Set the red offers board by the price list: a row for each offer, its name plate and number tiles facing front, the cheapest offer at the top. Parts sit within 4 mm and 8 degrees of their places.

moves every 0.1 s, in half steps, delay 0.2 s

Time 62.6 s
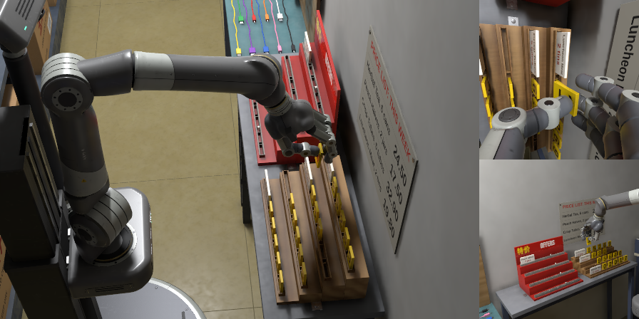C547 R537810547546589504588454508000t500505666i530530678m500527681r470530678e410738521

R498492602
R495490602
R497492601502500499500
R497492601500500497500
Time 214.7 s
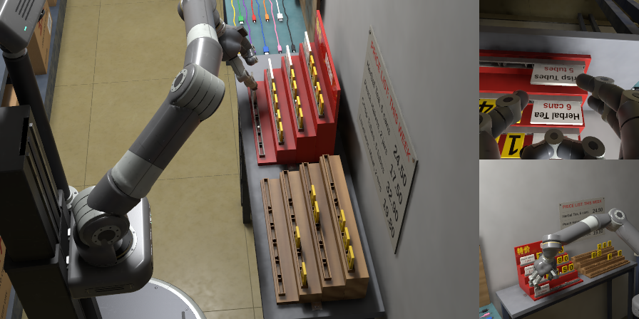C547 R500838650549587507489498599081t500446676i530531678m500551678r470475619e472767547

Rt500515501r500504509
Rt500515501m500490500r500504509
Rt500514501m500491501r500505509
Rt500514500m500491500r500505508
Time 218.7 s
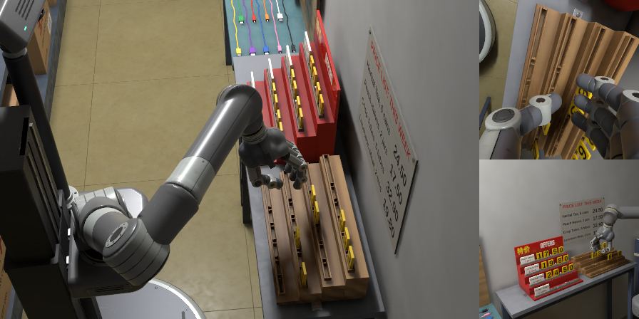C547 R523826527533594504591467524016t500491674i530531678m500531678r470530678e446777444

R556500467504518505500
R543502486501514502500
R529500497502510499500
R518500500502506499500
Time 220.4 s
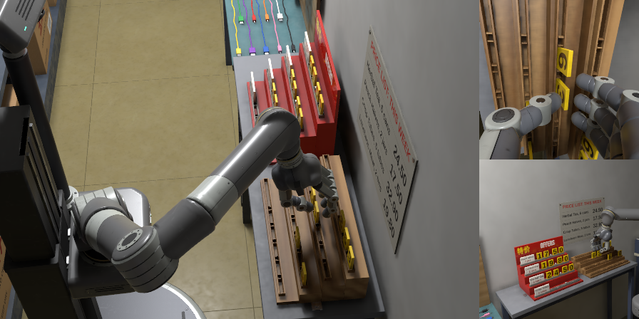C547 R537836521531595503595469509016t500491674i530531678m500531678r470530678e452781444

R500508500
R500504500
hold
hold
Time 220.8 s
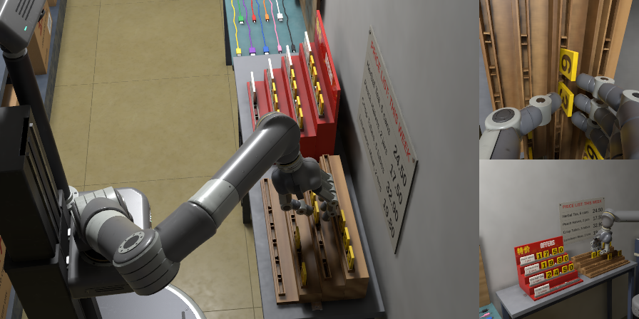C547 R537838521531595503595469509016t500491674i530531678m500531678r470530678e452782444

hold
Rt500510495m500497501
hold
Rm500497501
Rm500497501
Rm500497501
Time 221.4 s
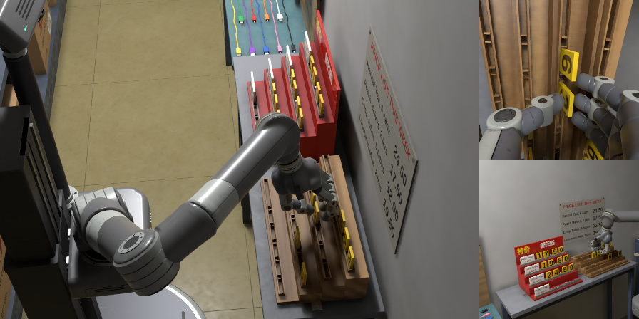C547 R537838521531595503595469509006t500499670i530531678m500528679r470530678e452782444

Rm500497501
Rm500496500
Rm500495500
Rt500500499
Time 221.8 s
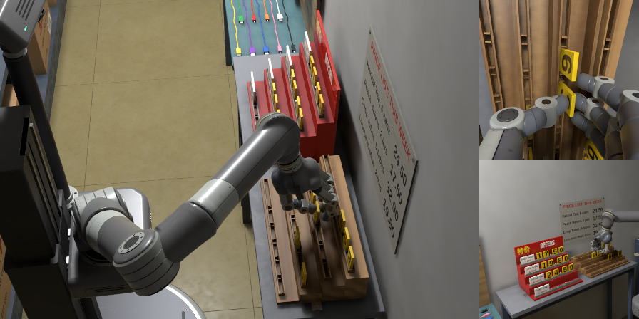C547 R537838521531595503595469509002t500501669i530531678m500526680r470530678e452782444

Rt500499500m500495499
Rt500498500m500496499
hold
R500498500
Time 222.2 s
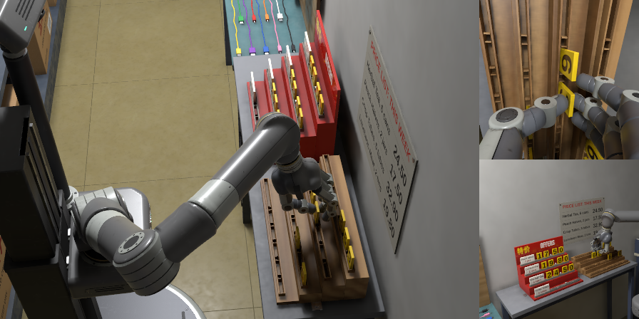C547 R537838521531595503595469509001t500499669i530531678m500524680r470530678e452782444

R500488500t500501500
R500476500e500494503
R500458500e496488508
R500442503e493476516
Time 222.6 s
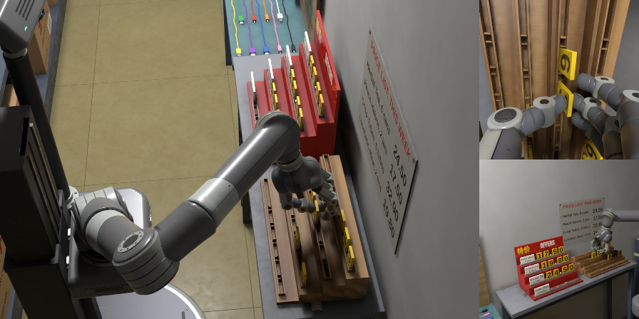C547 R537835521531595503595469509001t500498670i530531678m500523680r470530678e452781444

R494430518e496466527
R488426539e501460536
R481444562e511464542
R472468580e521470545
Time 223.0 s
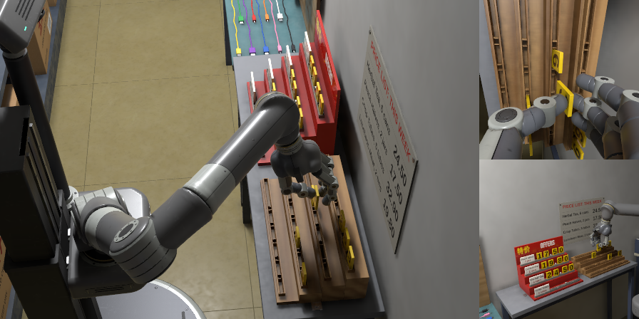C547 R535819527531595503595469509001t500499670i530531678m500523680r470530678e451774449

R471488588e528476544
R471498591e531482544
R471506591e532486546
R471510591e534488547
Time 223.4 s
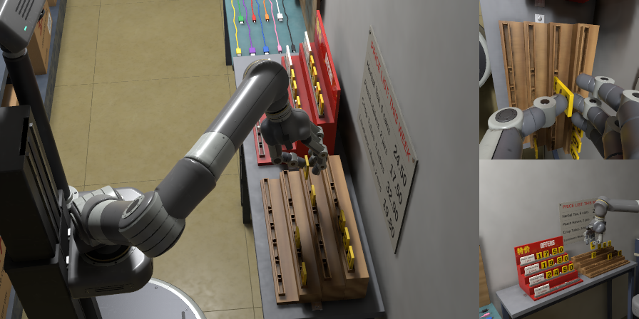C547 R529816544531595503595469509001t500499670i530531678m500523680r470530678e457769460

R470512589e533488550
R470512589502500499500e531488554
R470512589e531488557
R471512591e531490563
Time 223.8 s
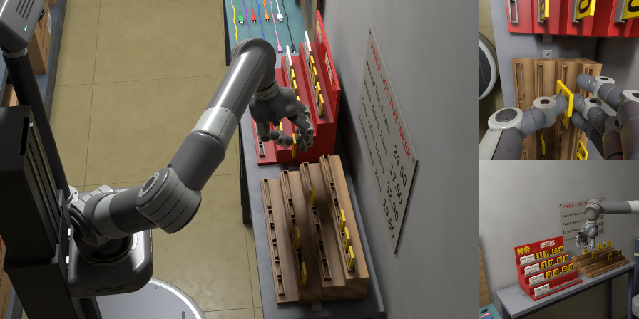C547 R521819567531595502595469509001t500499670i530531678m500523680r470530678e464765472

R471512591e529492567
R470512589e527492568
R470512589e524494571
R471512591e521496573
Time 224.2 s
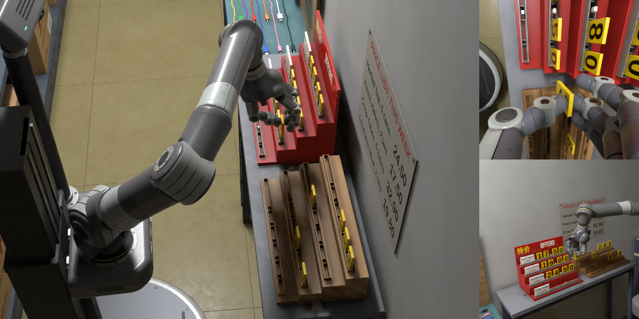C547 R515821584531595502595469509001t500499670i530531678m500523680r470530678e470763487

R471512591e518498576
R470512589e518500576
R471518588502500499500e516506577
R471524588e516512577
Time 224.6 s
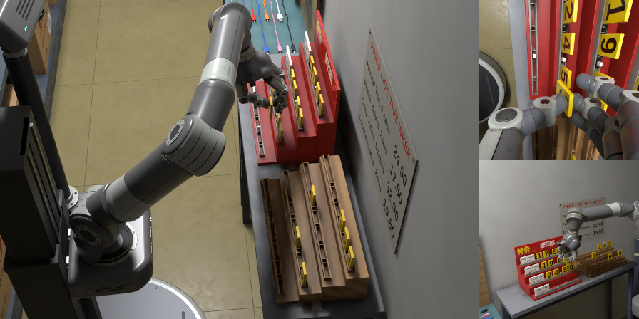C547 R509824605531595502595469509001t500499670i530531678m500523680r470530678e474762505

R470532584e518518576
R475542577e518522570
R481554562e521526555
R486560543e522528539
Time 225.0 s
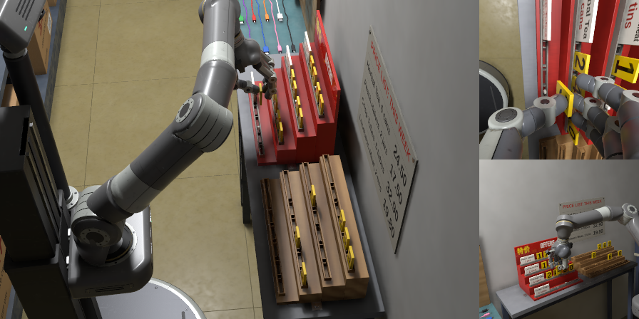C547 R502831624532595502594468509001t500499670i530531678m500523680r470530678e477765524

R492554522e521524519
R498542507e517518505
R500528500e512512498
R500518500e507508496
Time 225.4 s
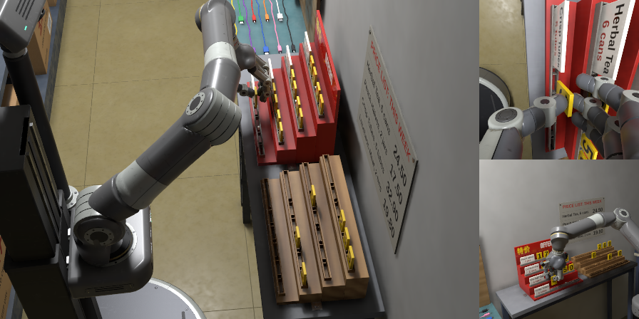C547 R500844630532595502594468509001t500499670i530531678m500523680r470530678e481770530

hold
hold
hold
hold
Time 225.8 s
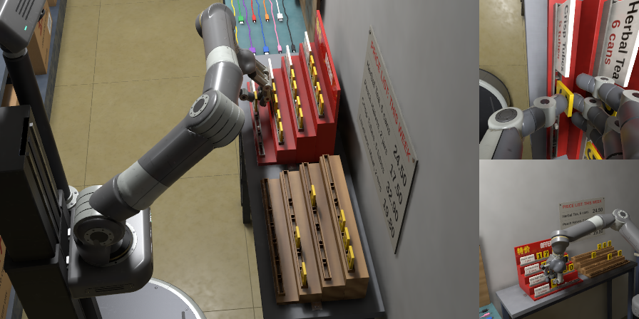C547 R500845630532595503594468509001t500499670i530531678m500523680r470530678e482771530

R502502499
R503506497
R502510499500498500500
R499514498
R499516498
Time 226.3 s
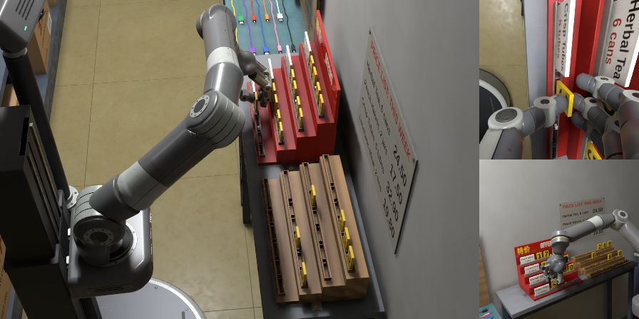C547 R501847630532595503594468509001t500499670i530531678m500523680r470530678e483772529

R500516500
R500510500
hold
hold
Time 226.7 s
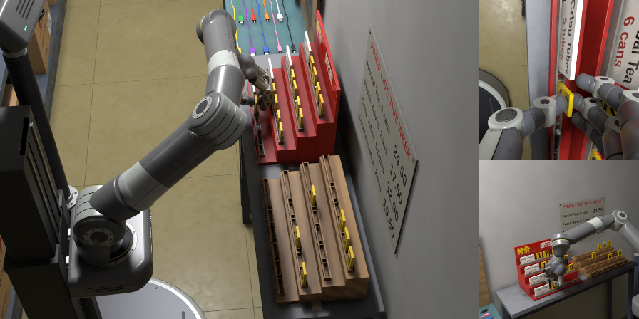C547 R500850630532595503594468510001t500499670i530531678m500523680r470530678e484773530

Rt500493504m500504500
Rt500489505m500503499
Rt500488505m500503499
Rt500493503m500503499
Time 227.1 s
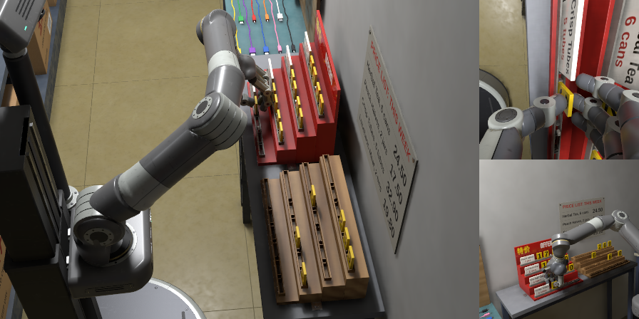C547 R500850630532595503594468509007t500495672i530531678m500525680r470530678e484773530

Rt500499500m500504499
Rt500503499
Rt500503499m500503499
hold
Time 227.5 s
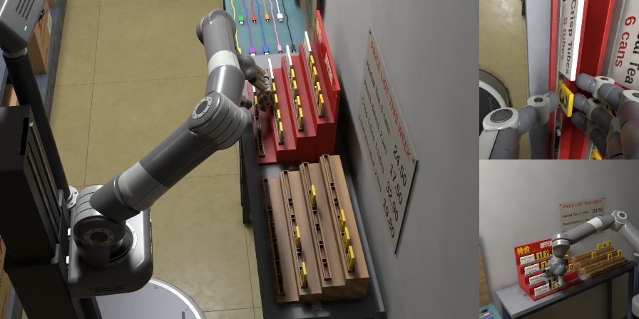C547 R500850630532595503594468509016t500489674i530531678m500529679r470530678e484773530

hold
R500484500t500501500
R500466500
R500450500e486484499
R502438499e482480497
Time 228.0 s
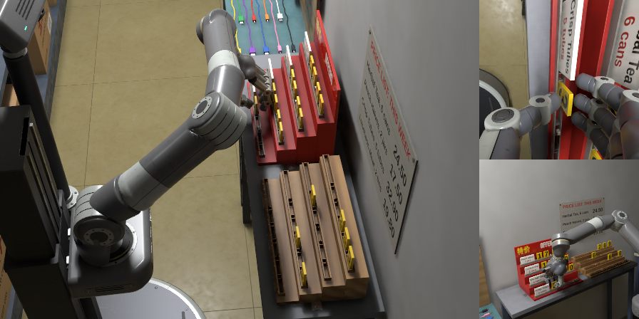C547 R501847630532595503594468510016t500491674i530531678m500530678r470530678e482771529

R505422491e472472492
R506414479e469466481
R517426455e474468462
R530444432e480474441
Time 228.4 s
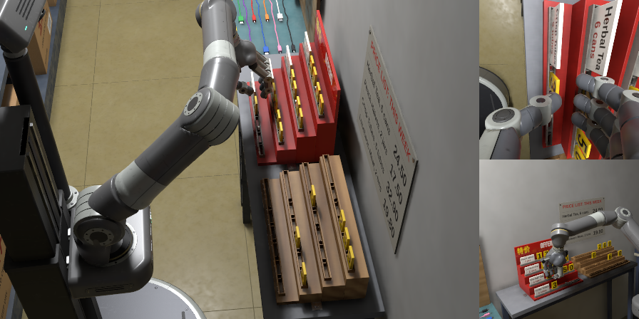C547 R501832628532595503594468509016t500491674i530531678m500530678r470530678e477765526

R534464418e486484429
R536478414e489490424
R538490410e489494424
R539496409e489500424
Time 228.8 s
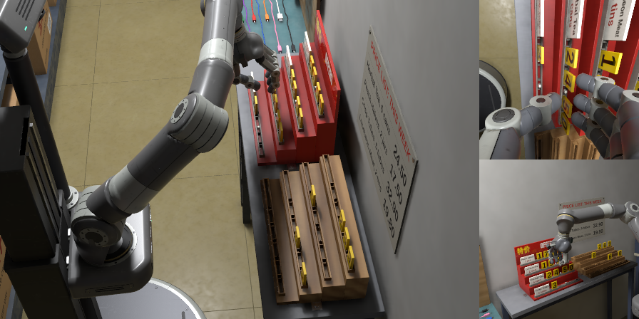C547 R507821613532595504594468510016t500491674i530531678m500530678r470530678e474761510

R538500410498502501500e488504425
R536502408e486506426
R536500408e485508427
R538500410e483510431
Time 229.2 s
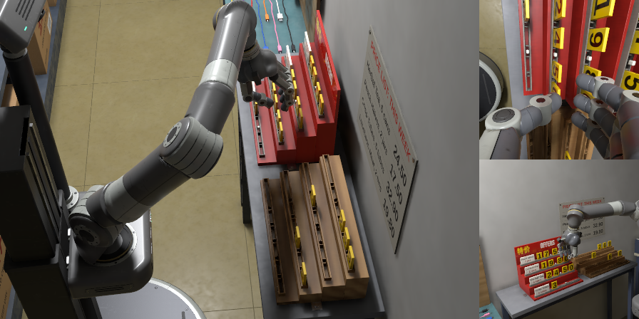C547 R516820593532595504594468509016t500491674i530531678m500530678r470530678e471762492

R538500410e481512436
R538500410e478512438
R538500410e476512442
R538500410e476514445
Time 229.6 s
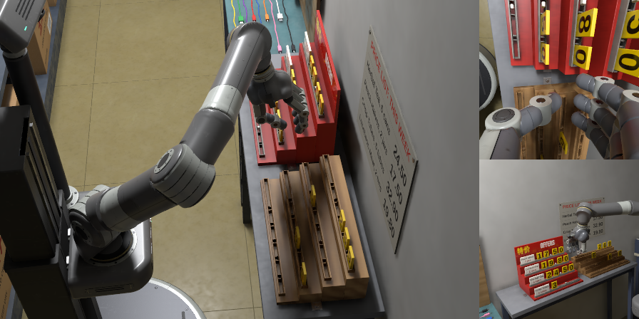C547 R525820570532595504594468509016t500491674i530531678m500530678r470530678e467765476

R538500410e475514448
R539500409e474514452
R538500410e475514456
R538500410e476514461
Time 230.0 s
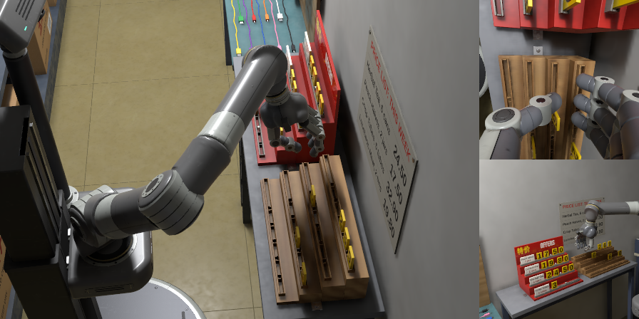C547 R533820552531595503594468509016t500491674i530531678m500530678r470530678e461769464

R538500410e477514462
R538502410e478514466
R538504410e480514470
R536508411e483516473
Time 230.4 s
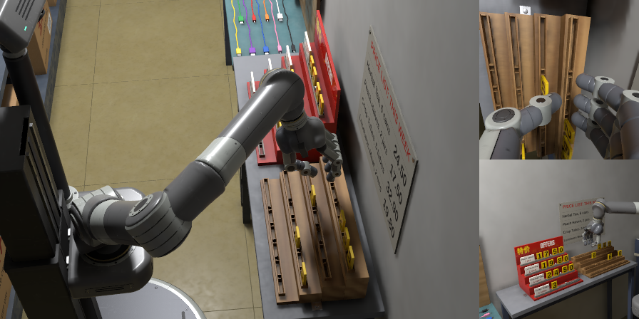C547 R543820529531595503594468509016t500491674i530531678m500530678r470530678e456772455

R532514419e487516475
R527520432498500501500e492518478
R517530458
R509536482
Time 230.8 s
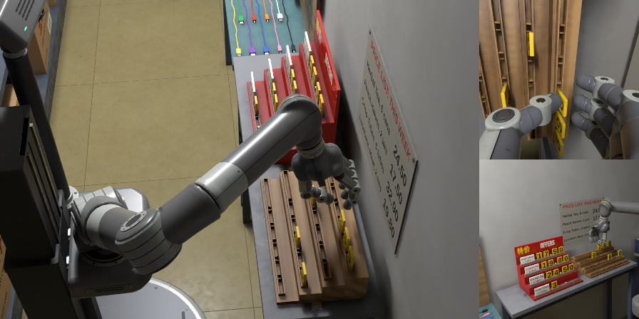C547 R549823513531595503595469509016t500491674i530531678m500530678r470530678e453776449

R502532496
R500524500
R498514501
R498508501
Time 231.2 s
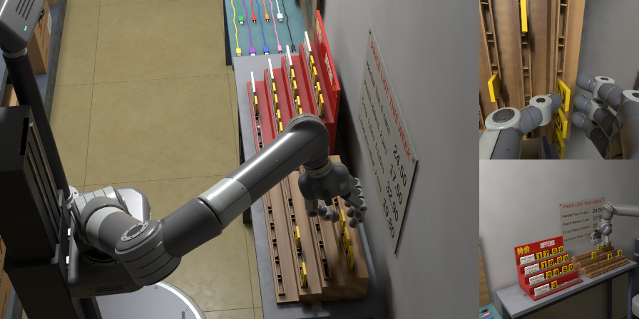C547 R551830509531595503595469509016t500491674i530531678m500531678r470530678e453779446

R500504500
hold
hold
hold
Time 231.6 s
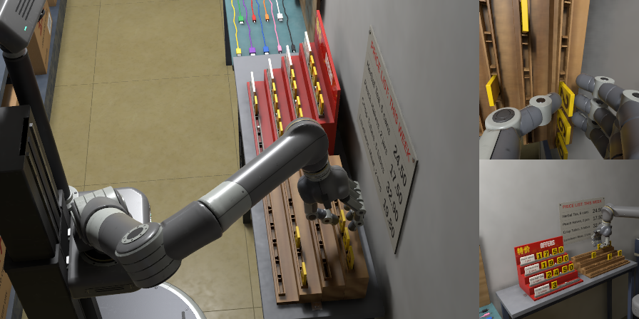C547 R551831509531595503595469509016t500491674i530531678m500531678r470530678e453780446

Rt500509495m500497501
hold
Rm500497501
Rm500497501
Rt500502499m500497501
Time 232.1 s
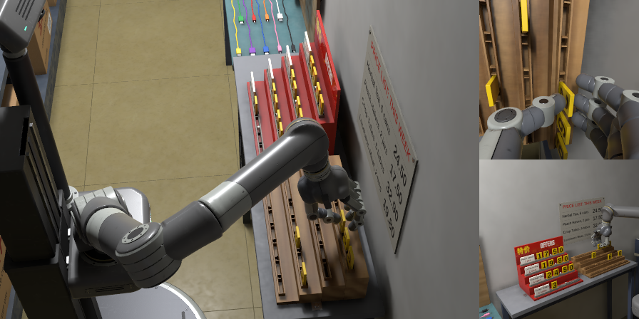C547 R551831509531595503595469509006t500499670i530531678m500528679r470530678e453780446

Rm500497501
Rm500496500
Rm500495500
hold
Rt500501500m500495499
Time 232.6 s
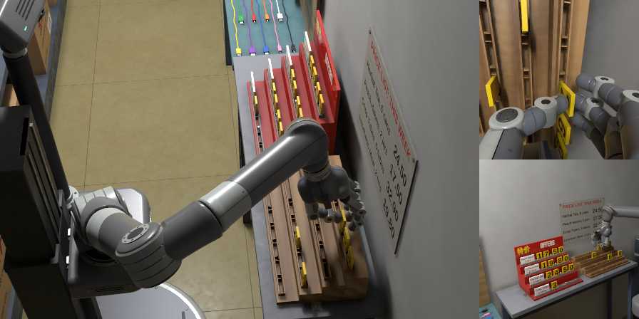C547 R551831509531595503595469509002t500500669i530531678m500525680r470530678e453780446

Rt500500501m500496499
hold
R500498500
R500488500
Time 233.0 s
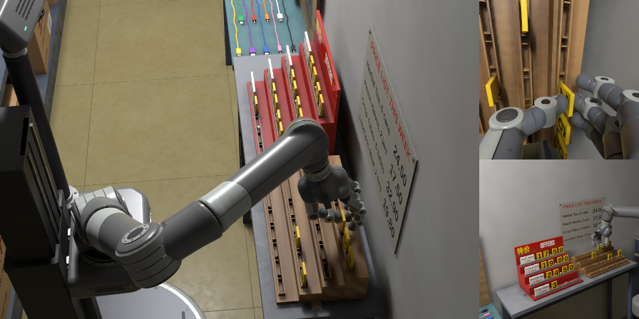C547 R551831509531595503595469509001t500500670i530531678m500524680r470530678e453780446

R500476500
R497460505
R494446515e498480517
R482446541e502478522
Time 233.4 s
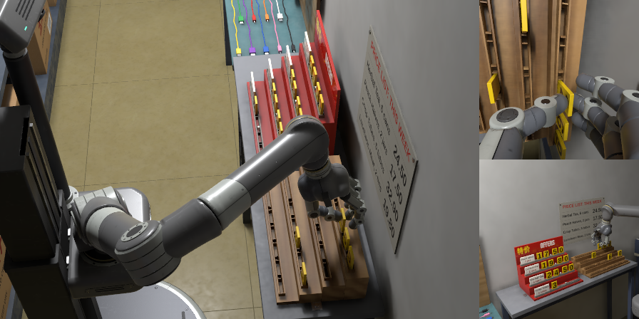C547 R551828509531595503595469509001t500499670i530531678m500524680r470530678e452777448

R471456565
R463472582
R460488587
R461498588e519488526
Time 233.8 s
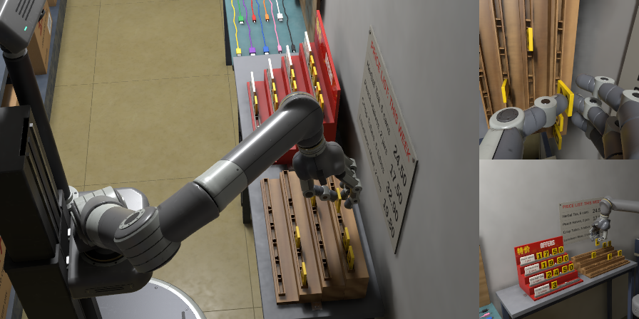C547 R546817520531595503595469509001t500499670i530531678m500524680r470530678e453771454

R461504588502500499500e524494527
R461508588e522492531
R460506587e522488536
R460506587e524488539
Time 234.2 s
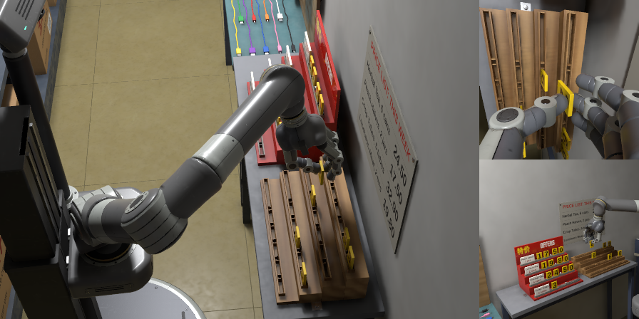C547 R536817542532595503594468509001t500499670i530531678m500524680r470530678e458768461

R460508587e525488544
R461508588e526488548
R461508588e526488551
R460508587e524488555
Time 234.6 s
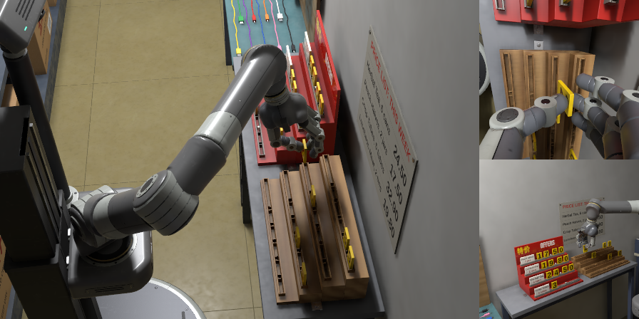C547 R527819562531595502594468509001t500499670i530531678m500524680r470530678e463765472

R458508588502500499500e522488559
R461508588e522490562
R461508588e520490566
R460508587e519492567
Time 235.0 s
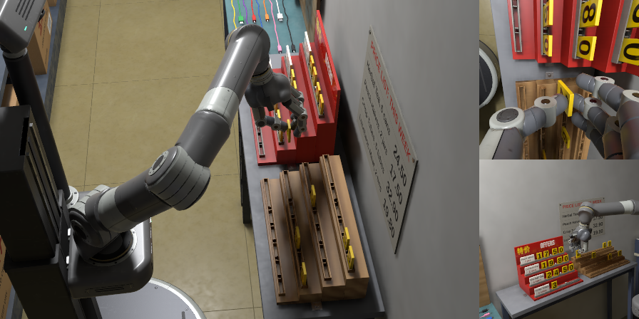C547 R519820579532595502594468509001t500499670i530531678m500524680r470530678e468762485

R460510587e517496569
R461516586e517500571
R463524584e518504570
R464536579e522510568
